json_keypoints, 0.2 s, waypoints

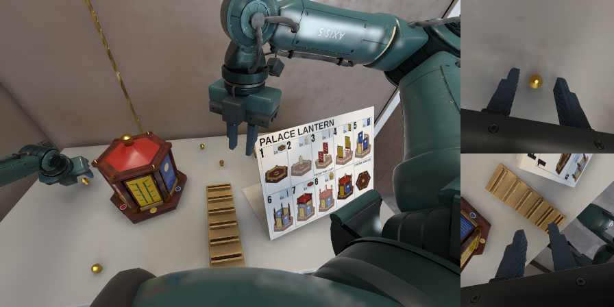R 338 -187 295, -1 0 -100, -85 -53 1, 28. L 713 244 35, 49 3 -87, 3 -100 -1, 44. Base. Head -28 43. Camera 103 -39 527, 65 -34 -68, -46 -89 0
{"right": {"points": [338.5, -186.7, 414.9, 357.8, -174.5, 294.7, 317.5, -199.8, 295.1]}, "left": {"points": [653.6, 241.2, 139.7, 713.8, 212.6, 34.9, 711.6, 276.1, 35.6]}, "base": [0.0, 0.0, 0.000], "head": [-0.482, 0.742]}

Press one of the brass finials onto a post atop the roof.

{"right": {"points": [337.2, -186.9, 415.4, 358.0, -174.7, 295.5, 317.5, -199.7, 295.4]}, "left": {"points": [653.6, 241.3, 125.6, 713.9, 212.5, 21.0, 711.8, 276.0, 21.5]}, "base": [0.1, 0.2, 0.000], "head": [-0.467, 0.741]}
